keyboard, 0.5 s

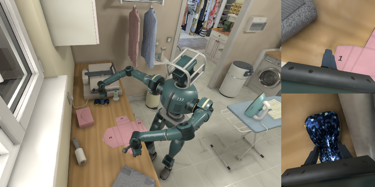R -310 1008 1115, 0 100 0, -10 0 99, 57. L 26 986 545, -1 100 0, -39 0 92, 0. Base. Camera 1920, 4 62 79, 100 -7 0

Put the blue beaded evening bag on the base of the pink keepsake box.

R> d12 r34 s18 e3 x1
